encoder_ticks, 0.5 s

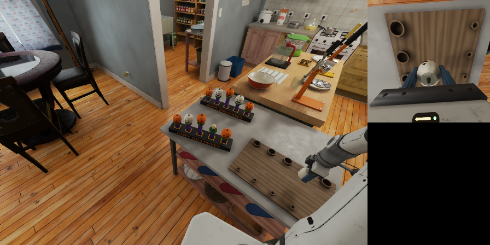R joints 21 34 110 0 37 -98, 532 -182 96, 0 0 -100, -97 23 0, 54. Torso joints 551. Base. Camera -4 188 745, 63 33 -71, 46 -89 0
2287,2431,3295,2044,2464,938,54,551,0,0,2048

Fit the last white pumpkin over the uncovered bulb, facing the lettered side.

2123,2367,3319,2047,2503,1452,52,551,0,0,2048
